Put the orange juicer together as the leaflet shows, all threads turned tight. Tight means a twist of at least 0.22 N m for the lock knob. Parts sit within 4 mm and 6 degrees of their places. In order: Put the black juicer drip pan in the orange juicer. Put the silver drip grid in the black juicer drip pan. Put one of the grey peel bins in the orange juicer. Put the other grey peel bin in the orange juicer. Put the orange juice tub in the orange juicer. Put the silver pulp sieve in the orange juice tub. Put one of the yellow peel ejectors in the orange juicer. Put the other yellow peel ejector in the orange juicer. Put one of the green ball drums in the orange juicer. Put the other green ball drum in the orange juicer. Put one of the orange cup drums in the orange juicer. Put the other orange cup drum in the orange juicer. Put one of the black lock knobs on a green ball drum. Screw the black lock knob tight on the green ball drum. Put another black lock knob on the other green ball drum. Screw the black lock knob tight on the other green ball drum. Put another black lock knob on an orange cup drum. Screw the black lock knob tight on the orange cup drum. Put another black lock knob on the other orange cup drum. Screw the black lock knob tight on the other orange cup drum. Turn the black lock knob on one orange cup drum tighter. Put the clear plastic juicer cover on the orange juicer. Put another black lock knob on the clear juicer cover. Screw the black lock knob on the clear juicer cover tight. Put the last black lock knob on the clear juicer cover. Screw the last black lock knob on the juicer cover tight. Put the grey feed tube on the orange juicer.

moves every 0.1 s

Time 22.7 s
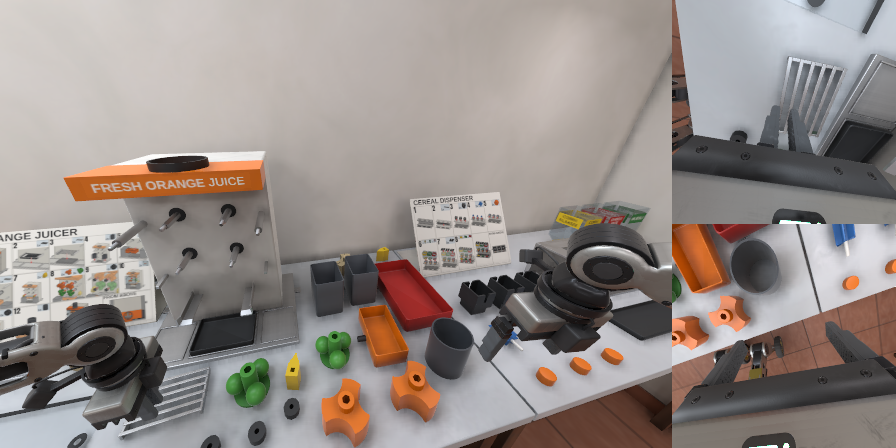C524 R578588313498599516600500510110e628535252 L416620307498600507473493596013e376545248

L500510498
hold
L500500500
hold
hold
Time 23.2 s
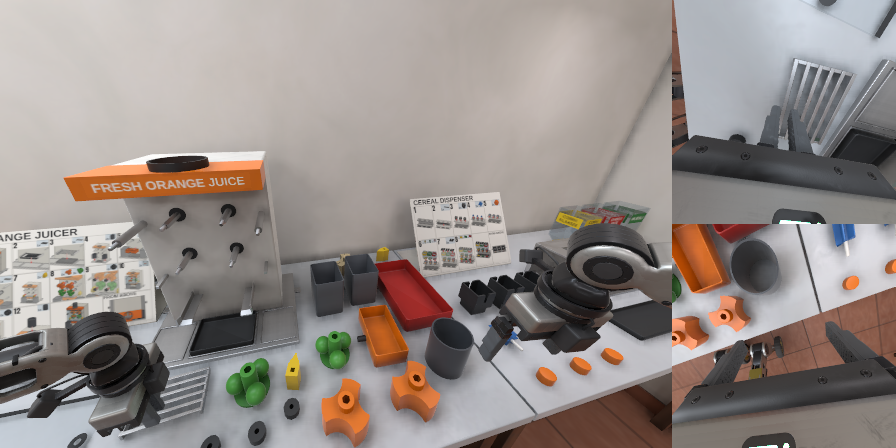C524 R578588313498599516600500510110e628535252 L417623306499600505469494595013e376546248

hold
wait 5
L500508500e502499505
L501516501499499500500
L501518501
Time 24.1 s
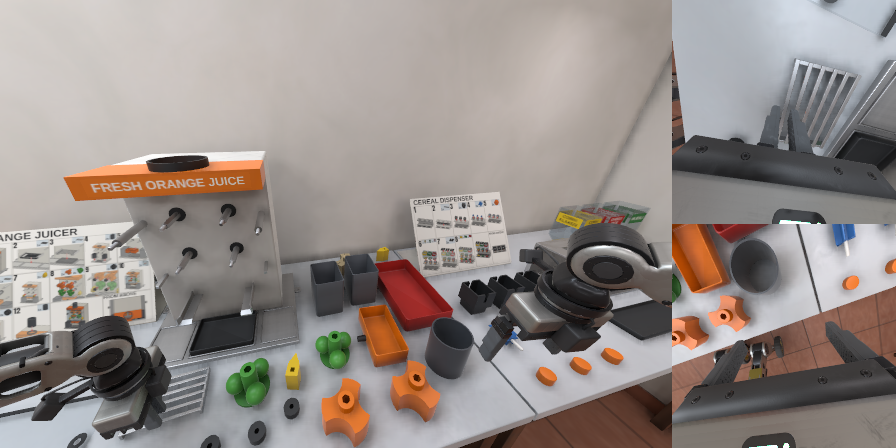C524 R578587313498599516600500510110e628535252 L417627306499600505469495595013e377546250

L500515500
L499509499
hold
hold
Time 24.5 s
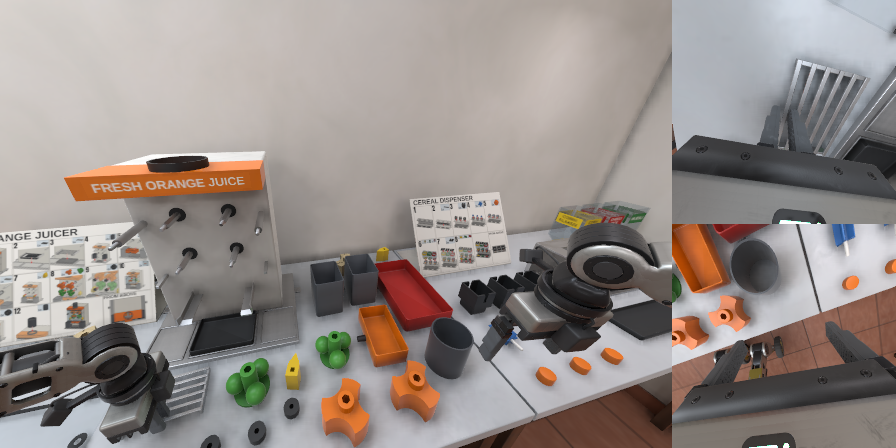C524 R578587313498599516600500510110e628535252 L417630307498600505468495595013e377547251

L500495499
L500487499
L501483500
L500486500
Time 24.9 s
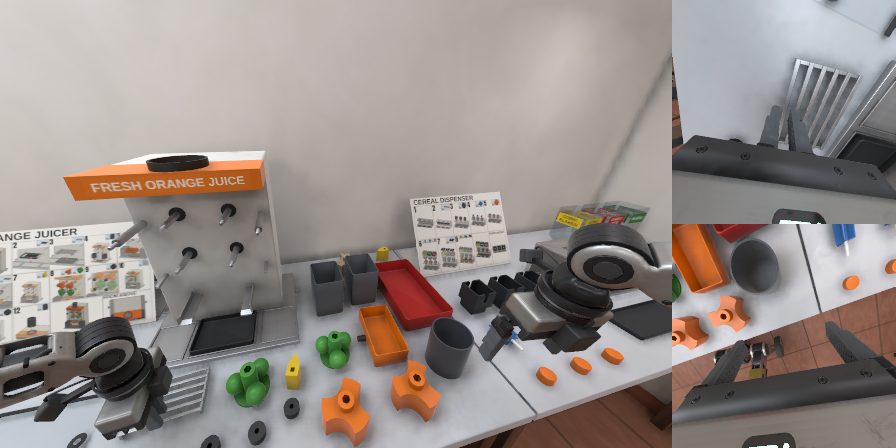C524 R578587313498599516600500510110e628535252 L417626306499600505468495595013e377545250

L500491501
hold
hold
hold
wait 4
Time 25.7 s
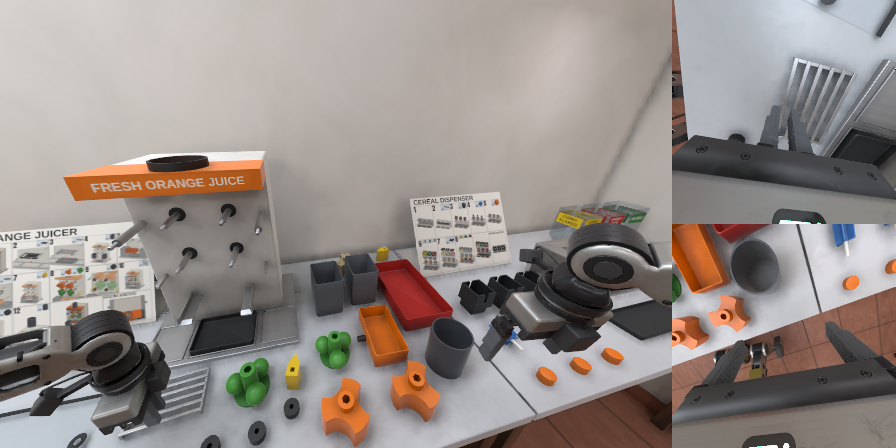C524 R578587313498599516600500510110e628535252 L417623306499600505468495595013e376545250

hold
hold
L500505499
L500510499
L500512500
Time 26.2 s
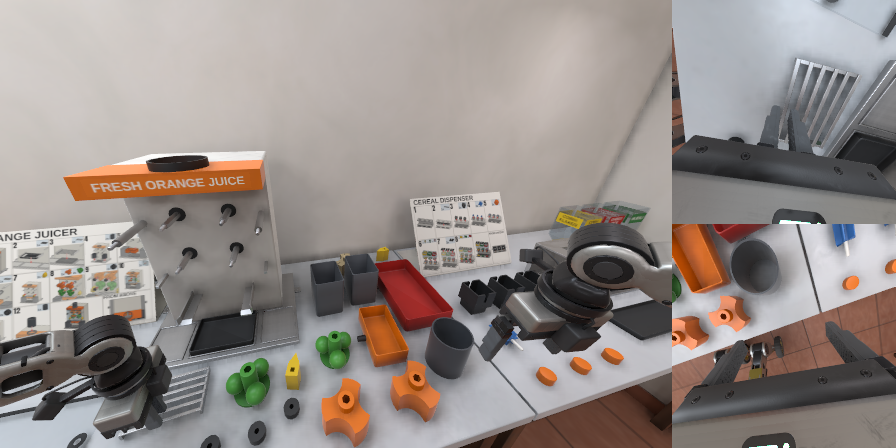C524 R578587313498599516600500510110e628535252 L417626306499600504468495595013e377546250

L500510500
L500507500
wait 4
L500500500
L500501500
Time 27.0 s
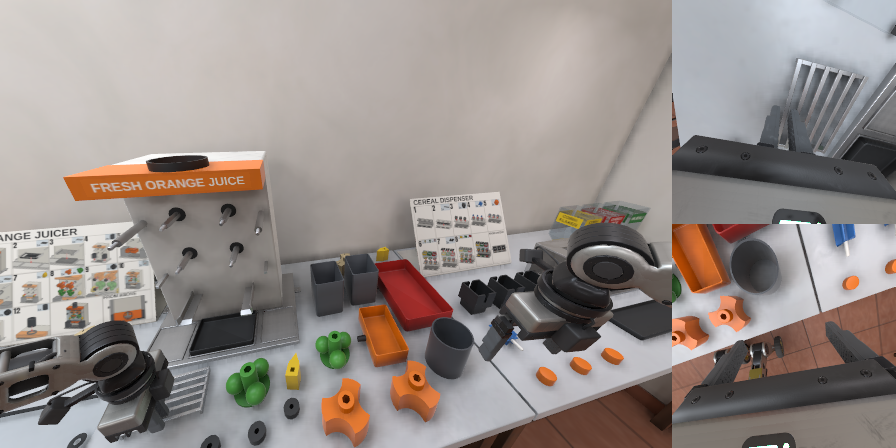C524 R578587313498599516600500510110e628535252 L417629306499600505468495595013e377547250

L500503499
L500504499
L500504500
L500504501
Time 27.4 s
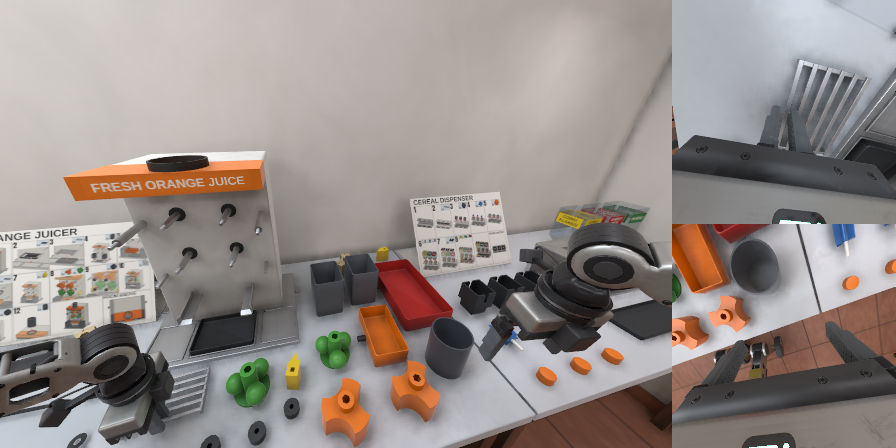C524 R578587313498599516600500510110e628535252 L417630306499600505468495595013e377547251

hold
L500504500
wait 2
L500501500
L500498500
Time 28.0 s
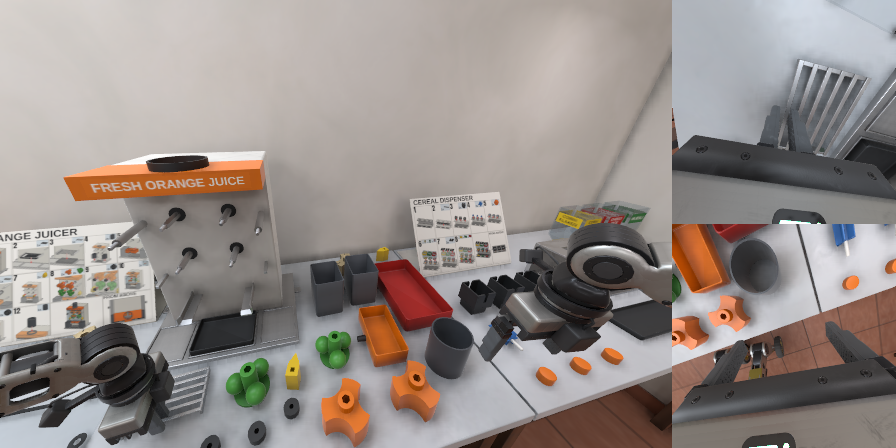C524 R578587313498599516600500510110e628535252 L417630306499600504468495595013e377547250

L500497501
hold
L500500500
L500502500
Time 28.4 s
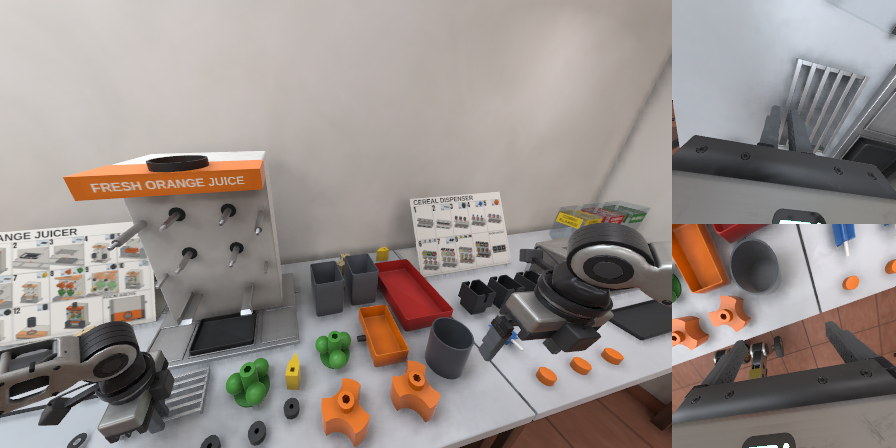C524 R578587313498599516600500510110e628535252 L417629306499600505468495595013e377547250

L500503500
L500503500
L500503500
L500503500
